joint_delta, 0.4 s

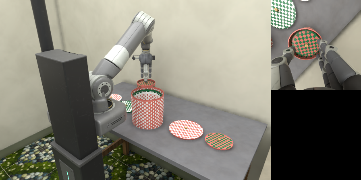R joints 10 48 44 81 -53 68 -16, 693 205 186, 9 7 -99, 80 59 12, 78, tips 0 -81 176, 30 11 189, 0 20 191, -30 12 189. Torso joints 774. Base. Camera -487 -698 718, 69 60 -41, 64 -77 -3

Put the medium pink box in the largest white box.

R497510494506498482511504t500497500i500500500m500500500r500500500 B500500500
